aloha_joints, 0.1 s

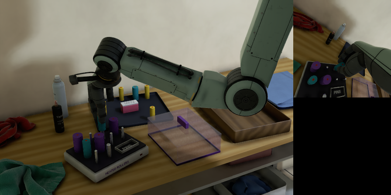R joints -45 7 103 -32 -91 56, 499 280 122, 0 0 -100, 95 -30 0, 12, tips 20 40 149, 31 70 150, 7 72 150, -14 52 67. Torso joints 646. Base. Camera -453 753 691, 75 -50 -44, -57 -82 -3
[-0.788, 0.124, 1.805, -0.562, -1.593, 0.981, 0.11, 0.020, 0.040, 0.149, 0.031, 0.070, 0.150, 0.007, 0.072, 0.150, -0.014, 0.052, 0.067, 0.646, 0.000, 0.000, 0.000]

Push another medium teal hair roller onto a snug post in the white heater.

[-0.789, 0.118, 1.776, -0.562, -1.565, 1.000, 0.00, 0.020, 0.056, 0.144, 0.029, 0.061, 0.147, 0.007, 0.063, 0.146, -0.014, 0.052, 0.068, 0.646, 0.000, 0.000, 0.000]
